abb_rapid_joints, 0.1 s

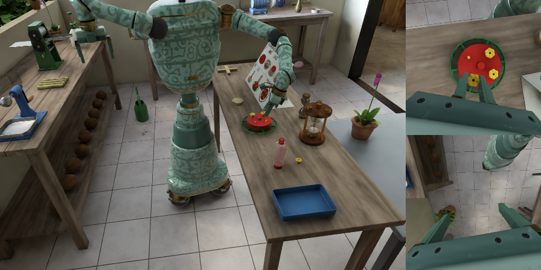R joints 102 -14 65 112 12 145 19, 307 -454 446, 0 0 -100, 0 100 0, 110. L joints 73 45 -91 70 -104 89 -129, 481 284 99, -20 -28 -94, -83 56 1, 23. Torso joints 438. Base. Camera 1543 -360 845, -78 22 -58, 31 95 -5
T_ROB_R: MoveAbsJ [102.5,-14.4,64.8,112.2,12.4,144.7,18.9], vmax, fine, tool0;
T_ROB_R: g_MoveTo 110.0;
T_ROB_L: MoveAbsJ [73.0,44.8,-91.3,70.2,-104.0,88.7,-128.9], vmax, fine, tool0;
T_ROB_L: g_MoveTo 23.5;
Set_torso [437.5];
Set_base [0.0,0.0,0.0];

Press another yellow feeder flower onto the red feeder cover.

T_ROB_L: MoveAbsJ [71.5,43.7,-91.2,68.4,-103.7,87.2,-129.5], vmax, fine, tool0;
T_ROB_L: g_MoveTo 0.4;
Set_base [0.0,0.1,0.0];
